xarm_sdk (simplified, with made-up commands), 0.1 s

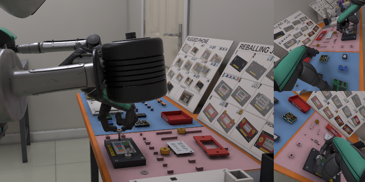R 436 77 39, 3 0 -100, 100 -2 3, 3, tips 18 34 106, 18 59 108, 6 43 68, -10 41 61, -22 40 55. L 478 321 89, 0 -30 -96, -63 75 -23, 96, tips 15 12 123, 21 -106 124, 4 -106 125, -13 -107 122, -28 -104 102. Base. Camera 276 -734 335, 24 95 -21, 97 -25 0
right.set_servo_cartesian([436.4, 77.2, 39.4, 178.4, -0.3, 89.1])
right.set_gripper_position(24)
right.move_thumb(17.6, 33.5, 105.8)
right.move_index(18.2, 59.2, 108.0)
right.move_middle(6.3, 43.4, 68.4)
right.move_ring(-10.2, 40.8, 61.2)
right.move_little(-21.7, 40.1, 55.3)
left.set_servo_cartesian([478.4, 320.6, 89.4, -166.4, -10.7, -142.6])
left.set_gripper_position(850)
left.move_thumb(15.1, 12.0, 123.1)
left.move_index(21.1, -105.7, 124.2)
left.move_middle(4.0, -106.2, 125.3)
left.move_ring(-12.5, -106.9, 121.6)
left.move_little(-28.1, -104.4, 102.2)
base.move(0.0, 0.0, 0.0)

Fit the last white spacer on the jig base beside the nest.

right.set_servo_cartesian([436.4, 77.5, 39.3, 179.1, 0.6, 89.2])
right.set_gripper_position(6)
right.move_thumb(17.6, 34.6, 105.1)
right.move_index(18.3, 56.5, 106.8)
right.move_middle(6.2, 43.4, 68.3)
right.move_ring(-10.4, 41.0, 61.1)
right.move_little(-21.4, 40.0, 55.1)
left.set_servo_cartesian([478.2, 320.6, 89.2, -166.4, -10.7, -142.6])
base.move(0.1, 0.0, 0.0)
